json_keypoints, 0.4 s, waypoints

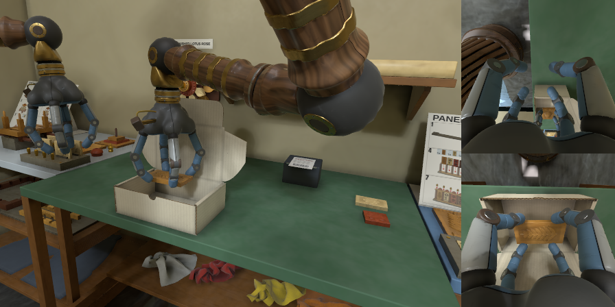R 546 11 108, 0 0 -100, 70 72 0, 80, tips 0 -49 179, 50 -1 178, -2 50 178, -51 1 178. L 491 302 155, 0 -14 -99, 70 71 -10, 68, tips 0 44 179, 43 0 179, 0 -44 179, -43 0 178. Base. Camera -14 -394 360, 89 38 -27, 40 -91 4
{"right": {"points": [546.0, 11.5, 228.3, 511.1, -24.9, 108.5, 580.7, 47.0, 108.1], "thumb": [0.0, -49.4, 178.6], "index": [49.6, -0.8, 178.3], "middle": [-1.6, 50.3, 178.1], "ring": [-51.3, 1.3, 178.4]}, "left": {"points": [491.0, 318.7, 274.0, 521.7, 333.2, 150.7, 460.2, 270.3, 159.8], "thumb": [0.0, 43.7, 178.8], "index": [43.4, 0.2, 179.3], "middle": [0.0, -44.3, 179.1], "ring": [-43.4, 0.3, 178.4]}, "base": [0.0, 0.0, 0.000]}

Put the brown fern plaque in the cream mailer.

{"right": {"points": [552.3, 11.1, 180.7, 522.5, -19.9, 60.9, 581.6, 41.1, 60.6], "thumb": [0.0, -41.0, 176.1], "index": [39.5, 6.1, 175.3], "middle": [6.2, 41.2, 175.3], "ring": [-39.4, -6.5, 175.3]}, "left": {"points": [491.0, 318.8, 274.0, 521.7, 333.2, 150.7, 460.2, 270.4, 159.8], "index": [43.9, 0.2, 179.5], "middle": [0.0, -44.2, 179.2], "ring": [-43.0, 0.0, 178.3]}, "base": [0.1, 0.0, 0.000]}
